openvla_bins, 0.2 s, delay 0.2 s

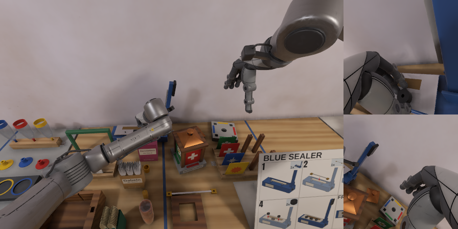R 191 -55 464, 0 76 65, -10 -64 76, 104, tips 9 -10 133, 25 112 135, 7 113 135, -11 113 131. L -122 78 811, 0 76 65, 67 48 -57, 25, tips 15 -30 134, 26 -73 135, 7 -71 135, -11 -44 64. Base. Head -6 40. Camera 669, 0 -76 -65

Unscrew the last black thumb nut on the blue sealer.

128 128 128 128 128 128 255 128 128 128 128 128 128 128 128 128 128 128 128 128 128 128 128 174 167 78 128 128 128 128 128 128 128 128 128 128 128 129 128 128 128 128 128
